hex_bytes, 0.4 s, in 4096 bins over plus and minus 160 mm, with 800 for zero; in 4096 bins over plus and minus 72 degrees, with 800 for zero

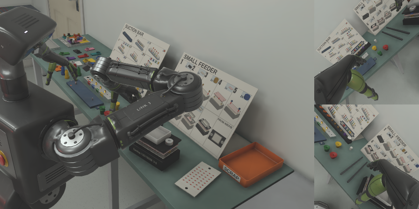R -99 604 1003, 0 100 0, 62 0 78, 96, tips 15 -12 123, 21 106 124, 4 106 125, -13 107 122, -28 104 102. L -380 603 1212, 0 100 1, -90 0 -44, 96, tips 15 12 123, 21 -106 124, 4 -106 125, -13 -107 122, -28 -104 102. Base. Camera 1563, 2 50 87, 100 -5 0

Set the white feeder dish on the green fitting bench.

7F180280180080080000080080080080080080080080080080080080080080080080D7F87FB8008008000008008008008008008008008008008008008008008008008EC36E7B9
